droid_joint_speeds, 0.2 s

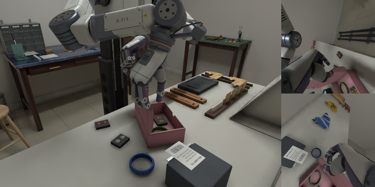R joints 59 40 -52 78 43 -114 122, 601 -355 991, 4 22 -97, -16 -96 -22, 23, tips 15 28 124, 23 65 126, 6 66 125, -10 40 66, -21 39 59. L joints 57 1 -81 102 49 -58 -32, 372 -236 989, 44 -23 -87, 47 88 0, 11, tips 15 -29 124, 15 -65 125, 6 -44 74, -10 -40 66, -22 -39 60. Torso joints 785. Camera 896 -671 1224, -66 61 -44, 68 74 0

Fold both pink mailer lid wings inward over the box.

[0.01, 0.05, -0.21, -0.04, 0.12, 0.17, 0.13, 0.77, 0.000, 0.000, 0.000, 0.000, 0.000, 0.000, 0.000, 0.000, 0.000, 0.000, 0.000, 0.000, 0.000, 0.000, 0.000, -0.08, 0.00, -0.07, -0.12, -0.05, 0.12, -0.08, 0.89, 0.000, 0.000, 0.000, 0.000, 0.000, 0.000, 0.000, 0.000, 0.000, 0.000, 0.000, 0.000, 0.000, 0.000, 0.000, -0.001]
